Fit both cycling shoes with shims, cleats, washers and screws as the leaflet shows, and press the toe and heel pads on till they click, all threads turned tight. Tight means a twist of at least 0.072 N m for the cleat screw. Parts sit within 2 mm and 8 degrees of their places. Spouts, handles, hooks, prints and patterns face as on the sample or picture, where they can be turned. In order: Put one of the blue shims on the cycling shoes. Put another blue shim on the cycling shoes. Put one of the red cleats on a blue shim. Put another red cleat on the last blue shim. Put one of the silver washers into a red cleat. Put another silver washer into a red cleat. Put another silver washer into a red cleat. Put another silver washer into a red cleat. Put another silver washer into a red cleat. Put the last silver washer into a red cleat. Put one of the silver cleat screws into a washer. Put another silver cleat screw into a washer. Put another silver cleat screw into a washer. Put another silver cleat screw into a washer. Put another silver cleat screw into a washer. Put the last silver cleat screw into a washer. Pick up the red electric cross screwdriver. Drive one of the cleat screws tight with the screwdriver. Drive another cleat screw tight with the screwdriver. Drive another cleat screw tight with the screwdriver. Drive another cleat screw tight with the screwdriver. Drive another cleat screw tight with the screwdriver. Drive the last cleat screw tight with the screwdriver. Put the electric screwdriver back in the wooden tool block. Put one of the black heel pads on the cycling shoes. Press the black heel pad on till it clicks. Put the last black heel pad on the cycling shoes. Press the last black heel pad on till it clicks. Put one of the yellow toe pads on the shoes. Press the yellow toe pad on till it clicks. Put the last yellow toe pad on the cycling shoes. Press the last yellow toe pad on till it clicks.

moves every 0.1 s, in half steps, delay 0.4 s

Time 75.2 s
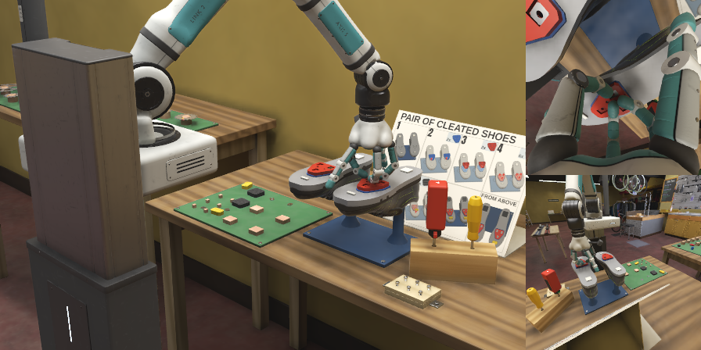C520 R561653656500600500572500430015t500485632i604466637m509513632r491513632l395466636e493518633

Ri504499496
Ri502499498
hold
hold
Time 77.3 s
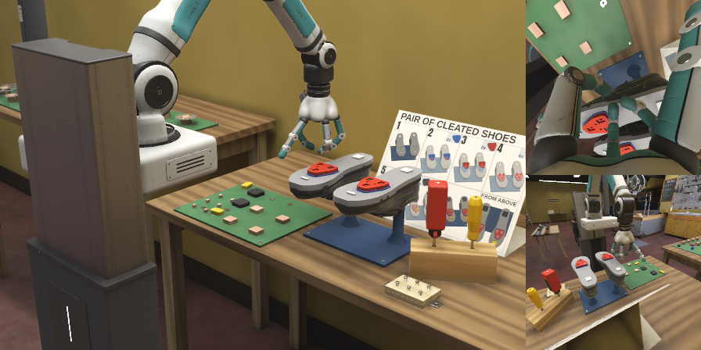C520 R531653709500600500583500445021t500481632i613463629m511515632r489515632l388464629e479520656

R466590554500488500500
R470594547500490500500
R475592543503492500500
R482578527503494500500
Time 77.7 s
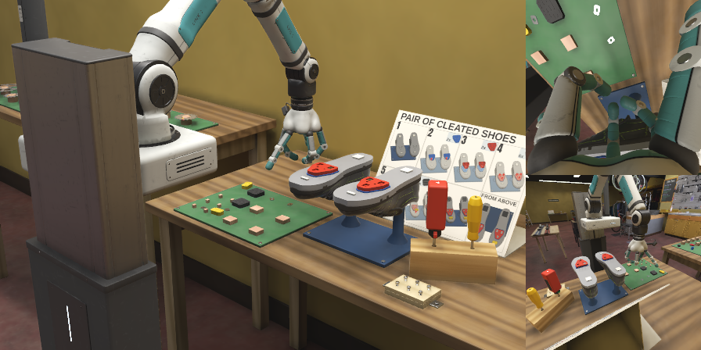C520 R521669725500600500588500452021t500481632i613463629m511515632r489515632l388464629e480531669

R490560513
R496536504
R499516501
hold
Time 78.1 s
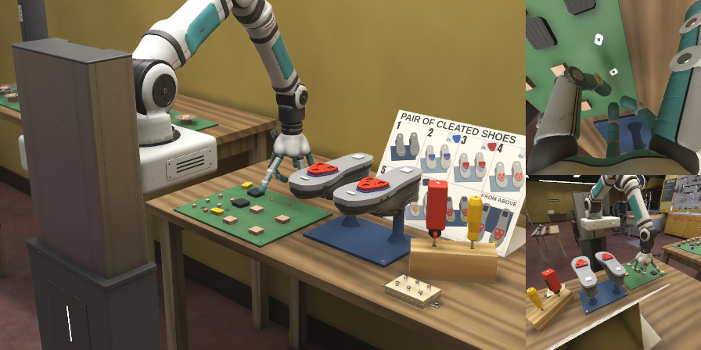C520 R516687733500600499590500457021t500481632i613463629m511515632r489515632l388464629e481543678

hold
hold
hold
hold
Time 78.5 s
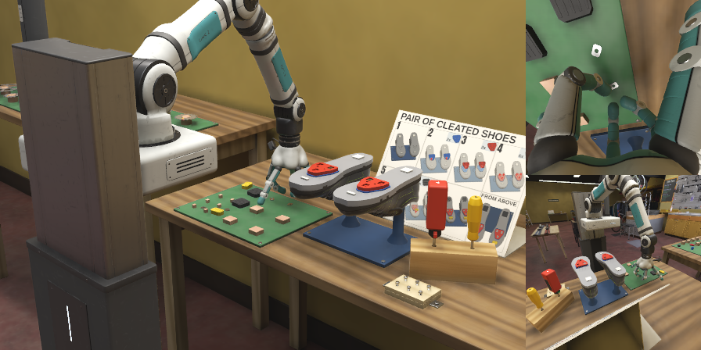C520 R515694735500600500591500458021t500481632i613463629m511515632r489515632l388464629e482550682

R503498494
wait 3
R500508497
R500520497
R501530499
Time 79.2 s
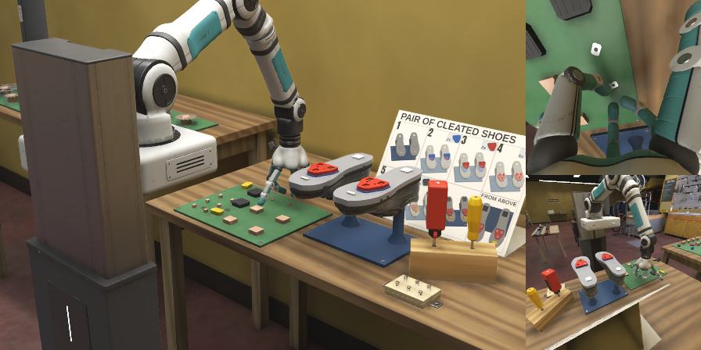C520 R516694735500600500591500458021t500481632i613463629m511515632r489515632l388464629e482550682

R501532499
R500528497
R499518499
R499508499
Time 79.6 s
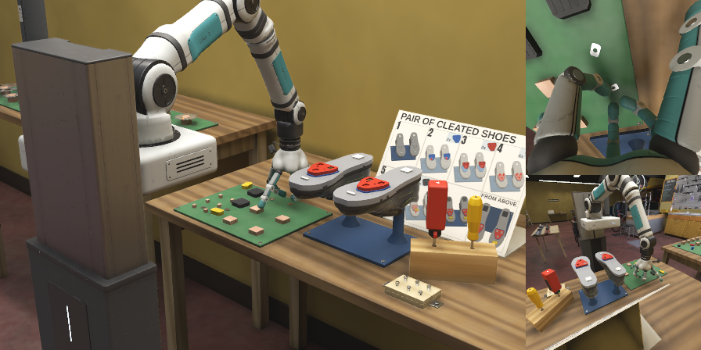C520 R516698735500600500591500458021t500481632i613463629m511515632r489515632l388464629e483553683

hold
Rt500499501m501500501r500501501
Rt500500501m500499501r500500501
Rt500504501m498497501r502497501
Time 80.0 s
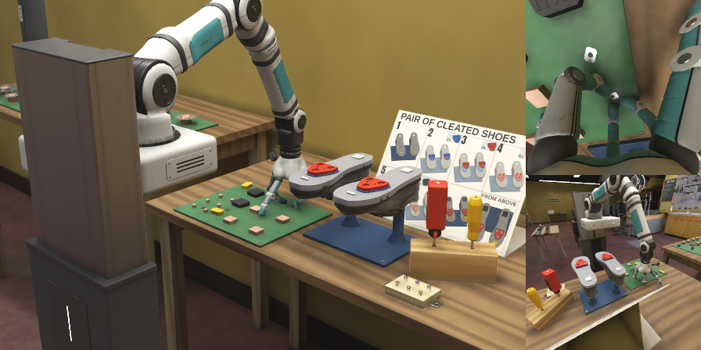C520 R516702735500600500591500458021t500482632i613463629m511515632r489515632l388464629e484556684

hold
Rt500504501m498497501r502497501
Rt500504501m498496501r503497501
Rt500504501m498496501r503497501
Rt500501500m500499500r501500500
Rt500501499i497501503m499499499r501499499l503501503
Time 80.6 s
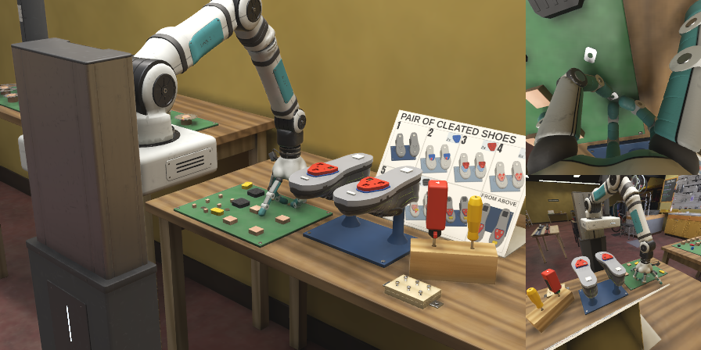C520 R516702735500600500591500458014t500485632i613463629m509513632r491513632l388464629e483556684

Ri495502505l504501504
Rl505502504
Ri497501502l505502504
hold
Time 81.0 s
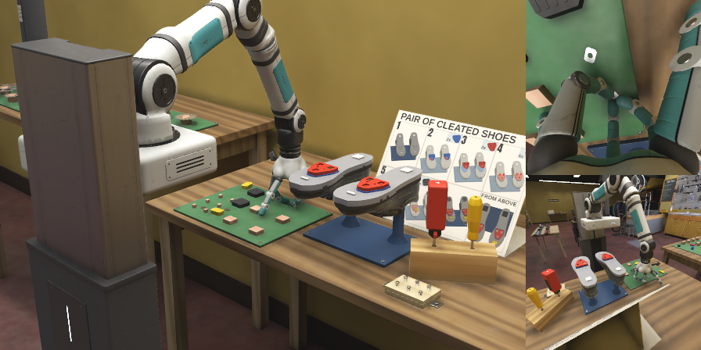C520 R516702735500600500591500458009t500488632i613463629m507510633r492511632l388464629e483556684

Rl504501504
R499502496
R499496496
R500482494l501500501
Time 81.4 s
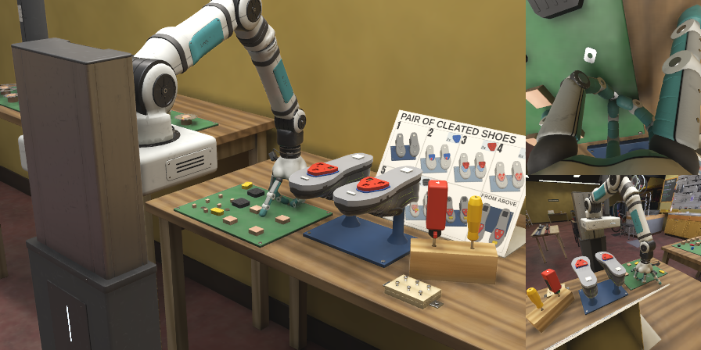C520 R516702735500600500591500458010t500488632i608465634m507510632r492511632l392465633e483556684

R503454489
R508428483501502499500l499500499
R517408472500506500500l499500499
R524400459500508500500
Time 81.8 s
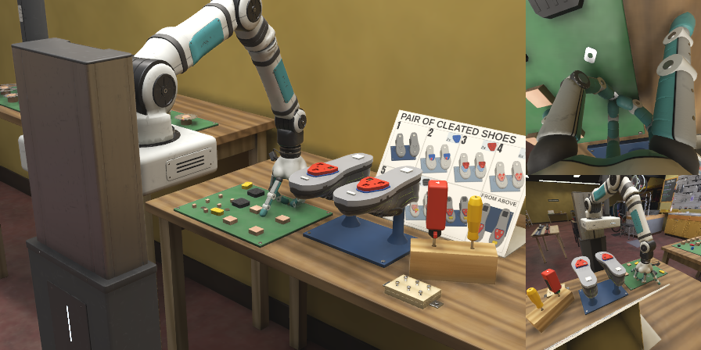C520 R516701735500600500591500458010t500488632i604467637m507510632r492511632l393465634e483556684

R528398452500510500500
R530400448500510500500
R534404443499510501500
R537408438499510501500
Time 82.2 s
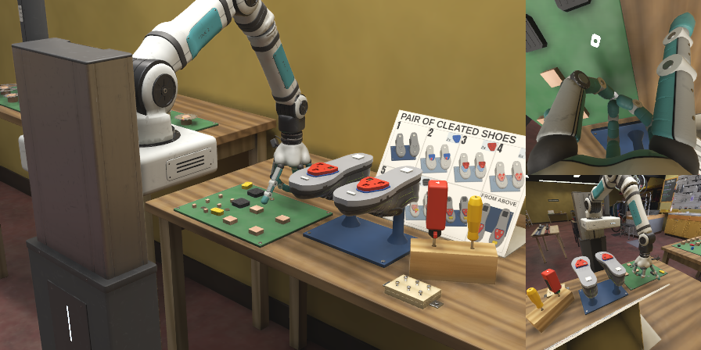C520 R518688732500600500590500456010t500488632i604467637m507510632r492511632l395466636e482545679

R542418429499510501500
R546428422500510500500
R551440415500510500500
R553452409497510500500
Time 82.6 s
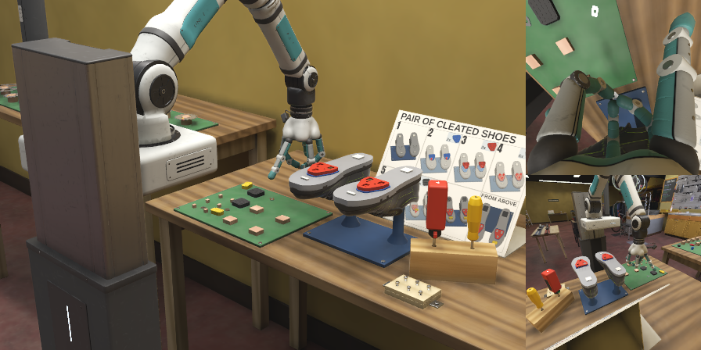C520 R525665719500600501586500449009t500488632i604467637m507510632r492511632l395466637e480526663

R558466405497510500500
R559476404500510500500
R559484401500512500500
R558492399499512499500
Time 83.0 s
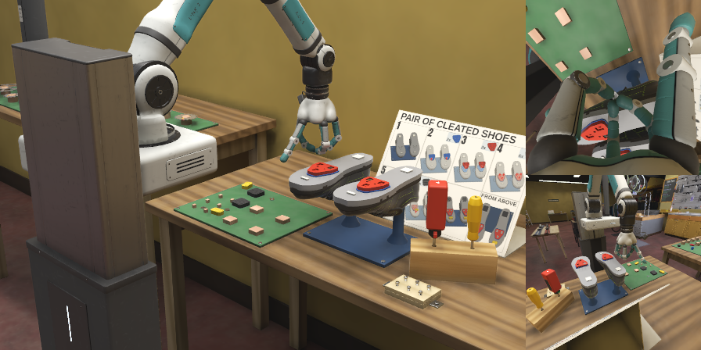C520 R535650702500600501582501443009t500488632i604467637m507510632r492511632l395466637e480517651

R559498401499510499500
R559500401499510499500
R558502402500508500500
R555504405500506500500
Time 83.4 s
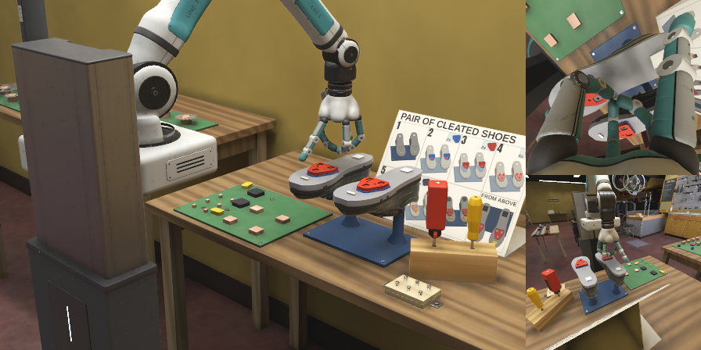C520 R548646682500600501577501436009t500488632i604467637m507510632r492511632l395466637e484515641

R546508422499504499500
R532510445
R517508469
R506506486
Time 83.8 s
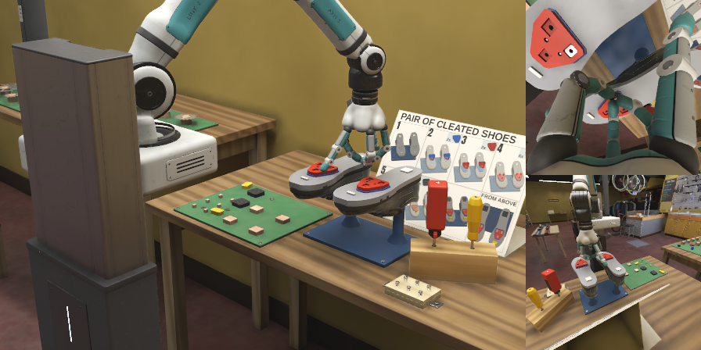C520 R559646663500600501573501432009t500488632i604467637m507510632r492511632l395466637e488516634

R500502494
hold
hold
hold
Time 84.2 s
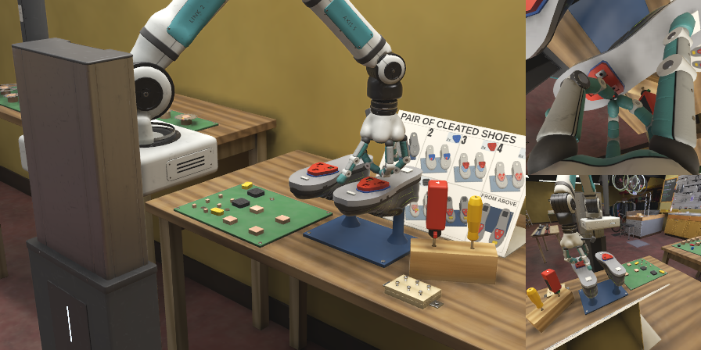C520 R567648651500600500572500430009t500488632i604467637m507510632r492511632l395466637e493518630

hold
R497498500
R496500501
hold
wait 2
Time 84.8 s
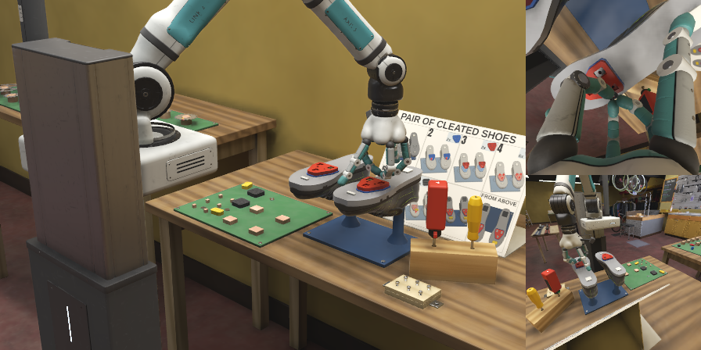C520 R567649650500600500572500430009t500488632i604467637m507510632r492511632l395466637e493518629

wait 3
R500508497500502500500
R501518499
R501520499
R499516499
R497508497
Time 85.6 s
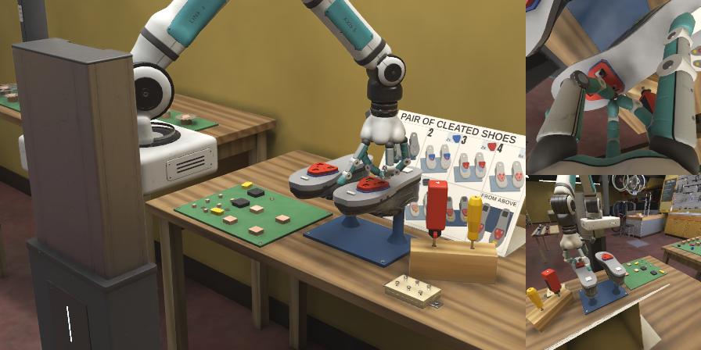C520 R567649651500600500572500430009t500488632i604467637m507510632r492511632l395466637e493518630

hold
R499498499
hold
Ri503499497l498499498
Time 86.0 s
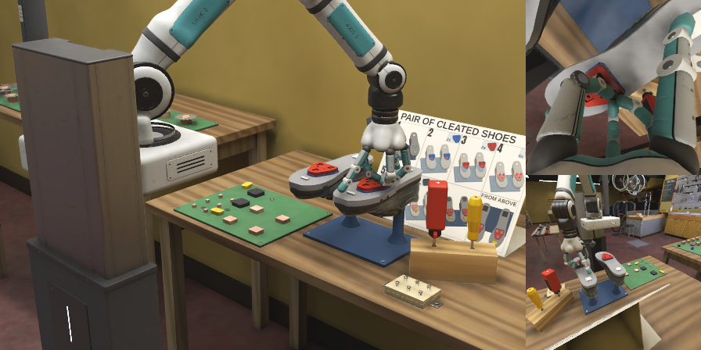C520 R567653650500600500571500430009t500488632i604467637m507510632r492511632l395466637e496520630

Rt500501500i501500499m500499500r500499500l499500499
Rt500499500i501500500m500501500r500501500l499500500
Rm501501500r499501500
Rt500498500
Rt500495500i505498496m503504500r497504500l495498496
Rt500494500i507497494m503504500l494498495
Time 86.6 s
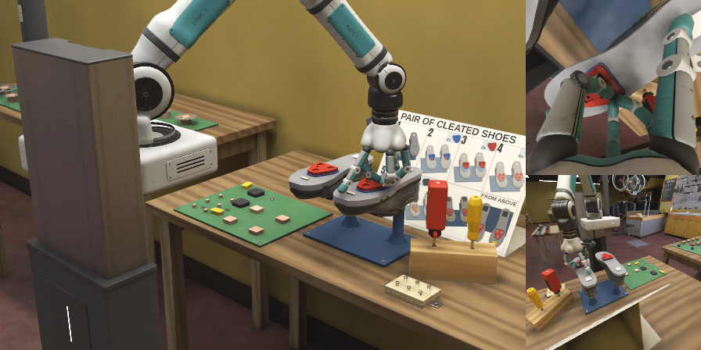C520 R567653650500600500571500430009t500488632i602467639m507510632r492511632l397467638e496520630

Rl494498495
Ri504499496
Ri503499497l497499497
Ri504499497
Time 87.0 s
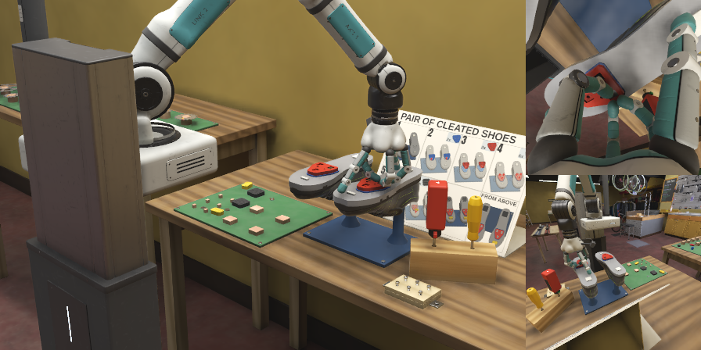C520 R567653650500600500571500430016t500484632i606466636m509513632r490513632l393465635e496520630

hold
Rl497499497
Ri502499498
hold
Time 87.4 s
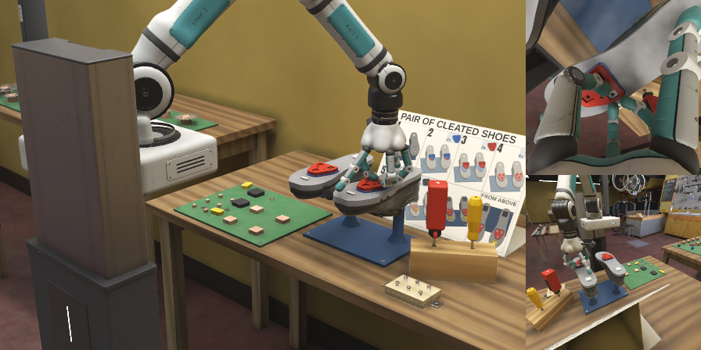C520 R567653650500600500571500430021t500481632i608465633m511515632r489515632l390464632e496520630

hold
R499486499l497499497
R496474501
R482462521500502500500
R466460545500504500500
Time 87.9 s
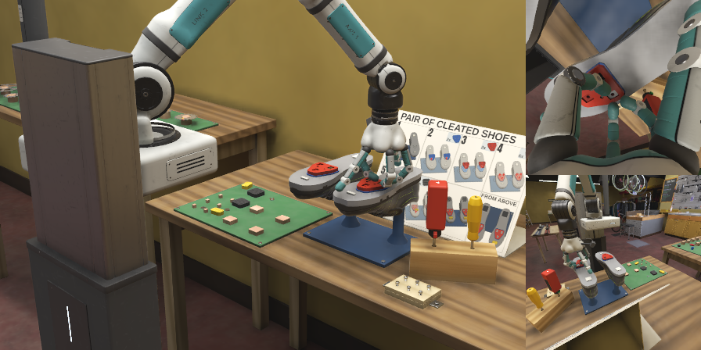C520 R567653650500600500571500430021t500481632i612463630m511515632r489515632l389464631e496520630

R452468568500508500500
R441480582501512501500
R437490589501516501500
R438496591500518500500
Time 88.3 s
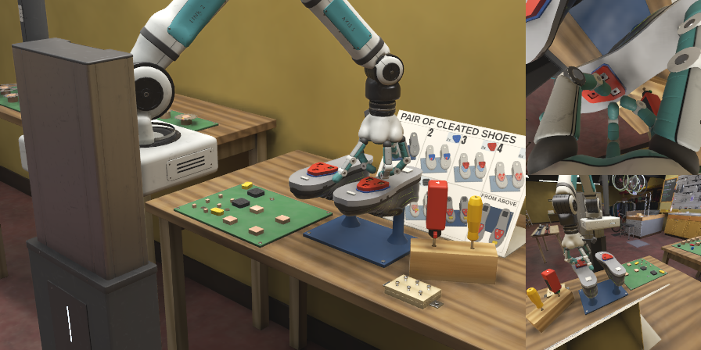C520 R564647655500600500570500429021t500481632i612463629m511515632r489515632l389464631e491516631

R437502589500518500500
R437508589501518501500
R438516588501518501500
R439522586501518501500
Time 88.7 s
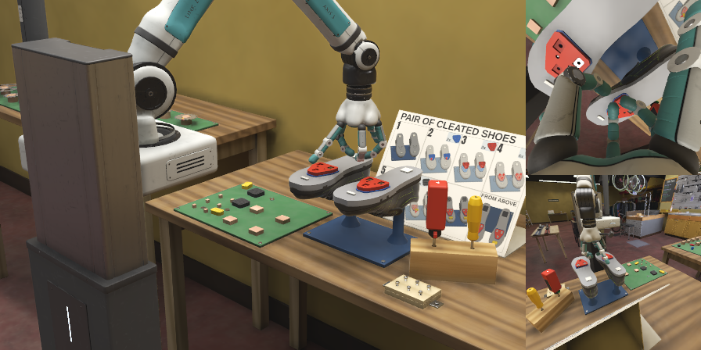C520 R553644671500600500563500422021t500481632i612463629m511515632r489515632l389464631e485514636

R439530584501518501500
R441536582500518500500
R442544581501518499500
R444548579503518500500
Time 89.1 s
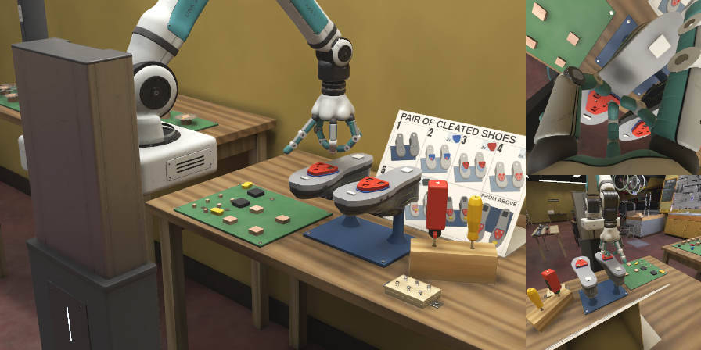C520 R540647691500600500552500415021t500481632i612463629m511515632r489515632l389464631e481514645

R445552575501518501500
R448556575501518501500
R449560574503516500500
R449562571501516499500
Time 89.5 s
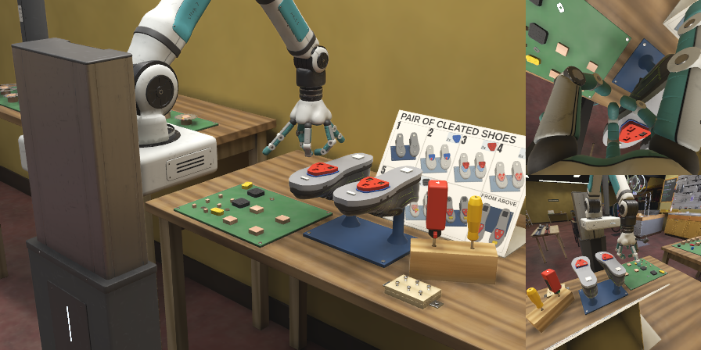C520 R525657711500600500538500408021t500481632i612463629m511515632r489515632l389464631e478521659

R452566568501518499500
R452568565501518501500
R455572562501516501500
R461572557503512500500
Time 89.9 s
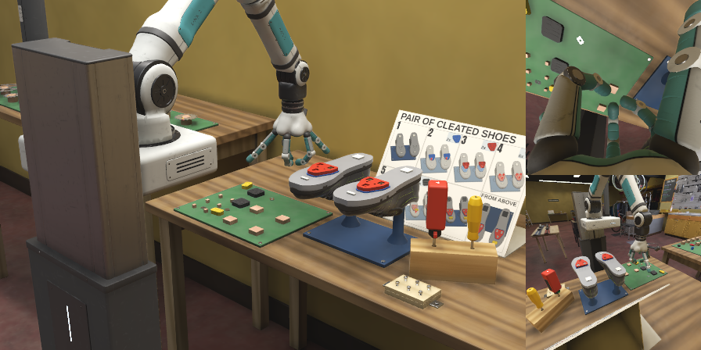C520 R515670728500600500526500404021t500481632i612463629m511515632r489515632l389464631e477531672

R472562540
R483548523
R493530507
R497514500
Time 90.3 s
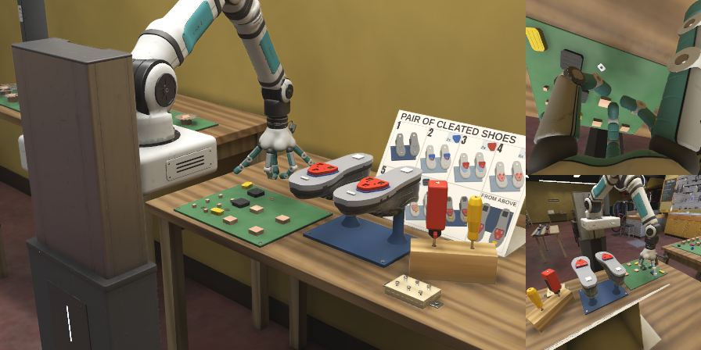C520 R506684740500600499516499401021t500481632i612463629m511515632r489515632l389464631e475541681

hold
R499500499500500500500
R500498497
hold
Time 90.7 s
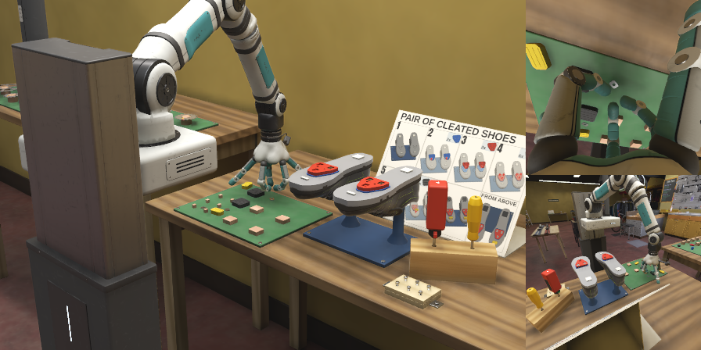C520 R503694745500600500514500401021t500481632i612463630m511515632r489515632l389464631e474551687

hold
hold
hold
R501498496
hold
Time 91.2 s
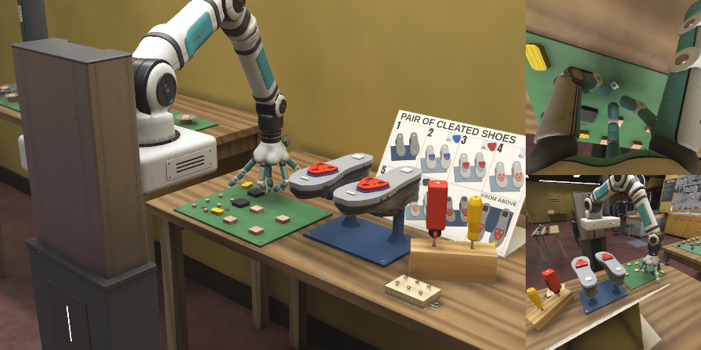C520 R503694745500600500514500401021t500481632i612463630m511515632r489515632l389464631e474552687

hold
R501496499
hold
R500504497
R500514494
R501524496
R501532496
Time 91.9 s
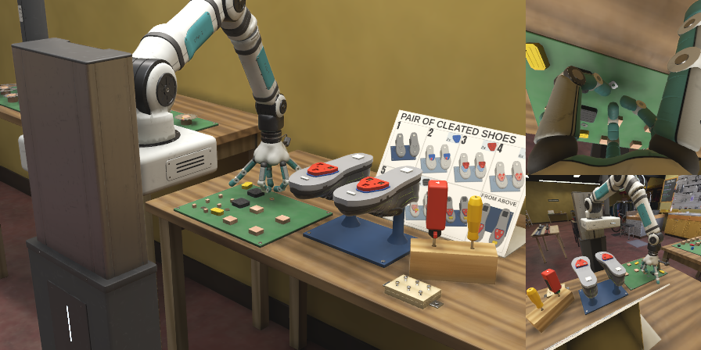C520 R503694745500600500514500401021t500481632i612463630m511515632r489515632l389464631e475551687

R500532497
R500522497
R500512497
R500504497
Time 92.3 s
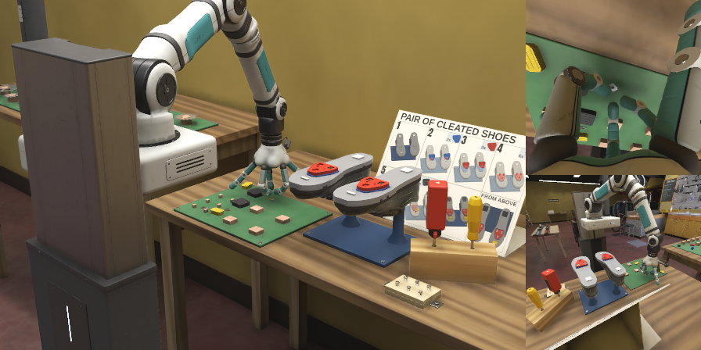C520 R503697745500600500514500401021t500481632i612463629m511515632r489515632l389464631e475555688

hold
Rt500501501m500499501r501500501l499499499
Rt500504501m498497501r503497501
hold
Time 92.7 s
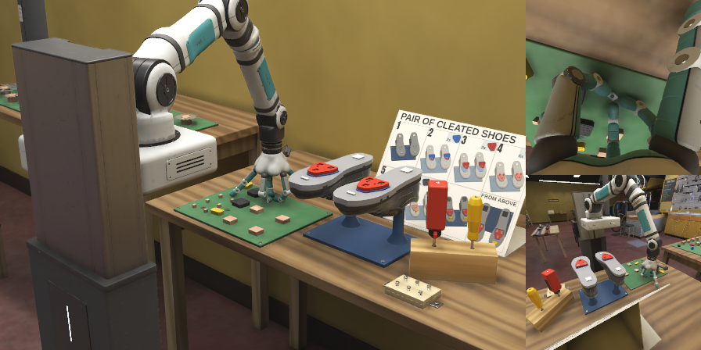C520 R503702745500600500514500401021t500481632i612463630m511515632r489515632l389464631e476558689

Rt500504500m497496500r503496500l499500499
Rt500504500m497496500r503496500
Rt500500501m500500501r499500500
Rt500501499i498501501m500500499r500499499l501500500
Ri497501503l501501501
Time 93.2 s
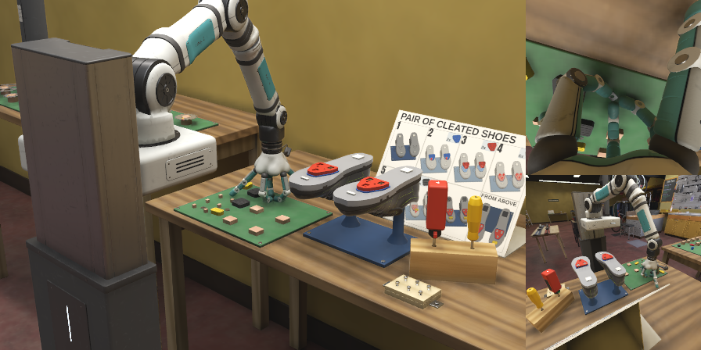C520 R503702745500600500514500401015t500484632i612463630m509513632r491513632l388463630e476558689

Rt500502499i495502504m499499499r501498499l502501501
Ri495502505
hold
hold
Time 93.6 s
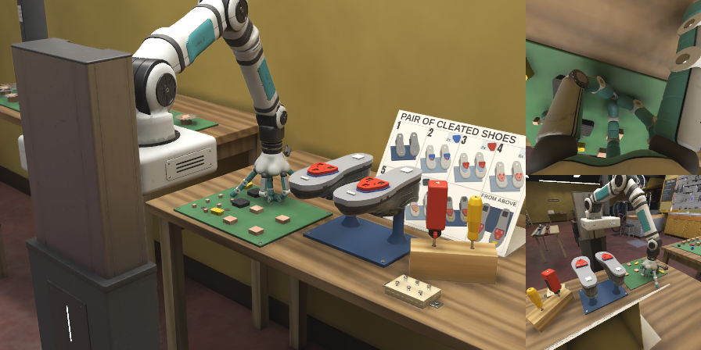C520 R503702745500600500514500401012t500486632i611464631m508511632r492511632l391464633e476558689

R499494496i501500499l500499500
R499482496
R500456497500498497500
R500430497501494499500
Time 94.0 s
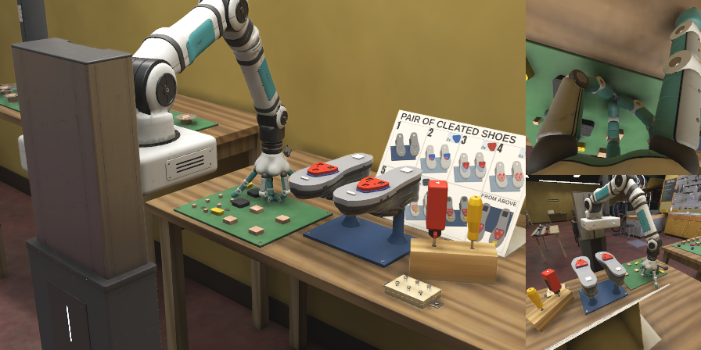C520 R503702745499600500514500401012t500486632i606466635m508511632r492511632l393465634e476558689

R500408497500482500500
R500396497500470500500
R500390497500460500500
R501390496499452501500
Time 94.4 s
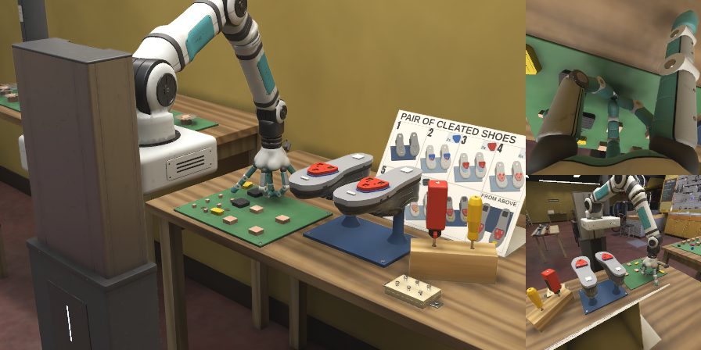C520 R503693745500600501516501401012t500486632i605466636m508511632r492511632l393464634e475551687

R508392486499448501500
R517400469500448500500
R530416445500448500500
R541432428500446500500
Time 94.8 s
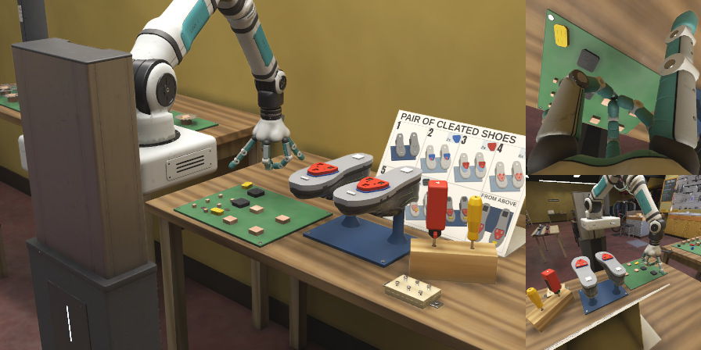C520 R503671744500600501543500410012t500486632i605466636m508511632r492511632l393464634e471536679

R548450415499446501500
R551464409497448500500
R551474407499448499500
R552480405500448500500
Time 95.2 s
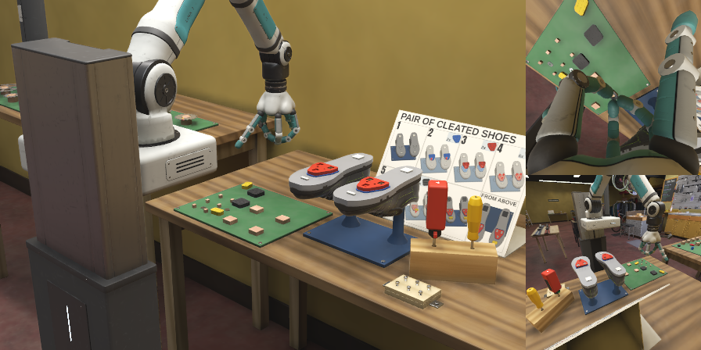C520 R508654736500600501571501429011t500486632i605466636m508511632r492511632l393464634e470525671

R553486404500448500500
R553492404499446499500
R553494404499446499500
R552496402499446501500
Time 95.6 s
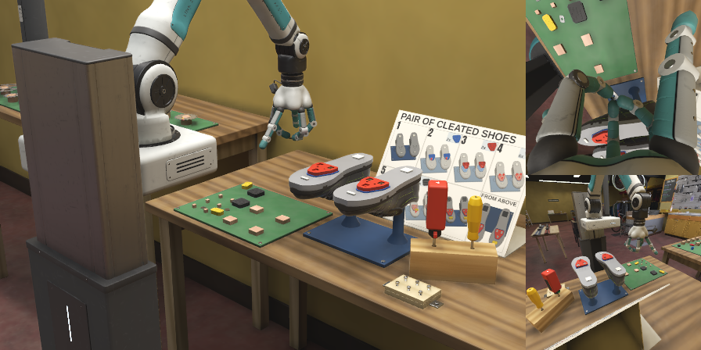C520 R518647717500600501592500462011t500486632i605466636m508511632r492511632l393464634e472517659

R552498402499448501500
R553500404499448499500
R553500404499446499500
R553500404499446499500
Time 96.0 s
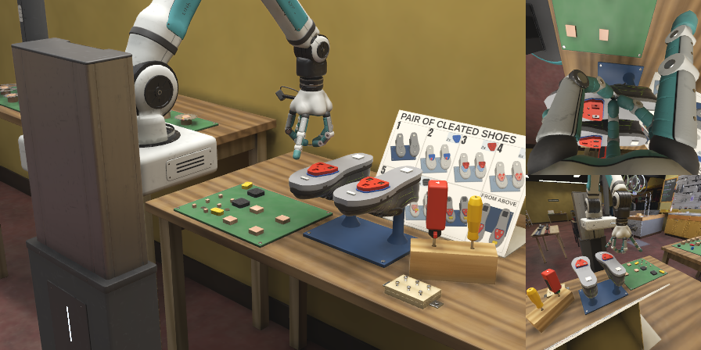C520 R531646694499600501600501505011t500486632i605466636m508511632r492511632l393464634e476512646

R552500405500448500500
R552502405500450500500
R551504407499460499500m500499500r502499499l500501500
R549504411499470499500
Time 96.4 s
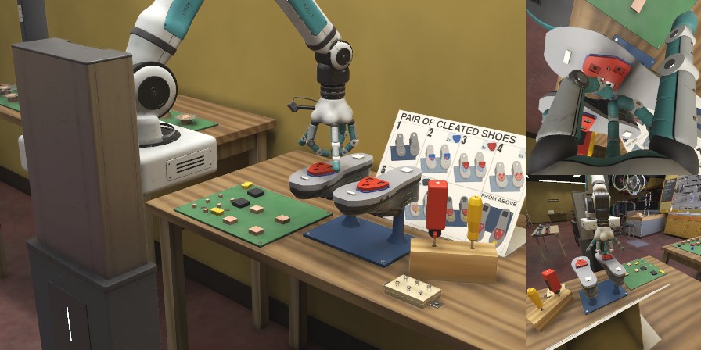C520 R543646674499600500590501543011t500486632i605466636m508511632r492511632l393464634e480511638

R538506428499484499500
R525508449499494499500m499499499l501500501
R514506472l502501502
R507504487l502500501
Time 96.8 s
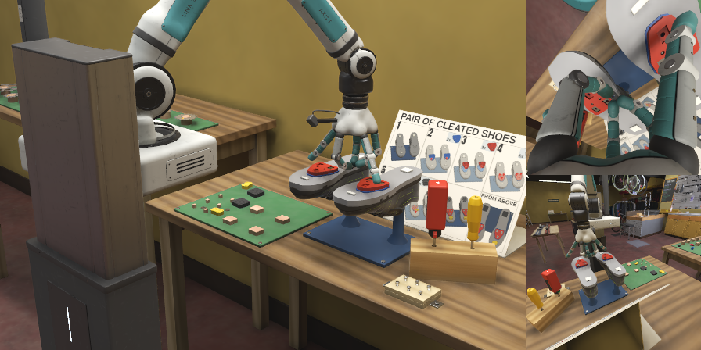C520 R554647654499600500573500568012t500486632i605466636m508511632r493511632l393465635e485513630

Rl499500499
R499500499
hold
hold
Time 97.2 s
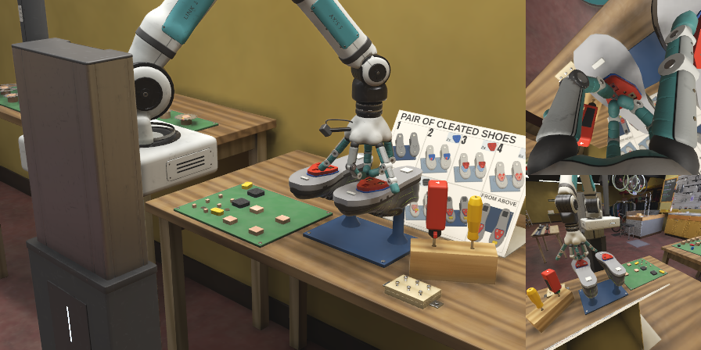C520 R558648647500600500571500570012t500486632i605466636m508511633r493511632l394466636e488514628

hold
hold
R497498500
R496498501
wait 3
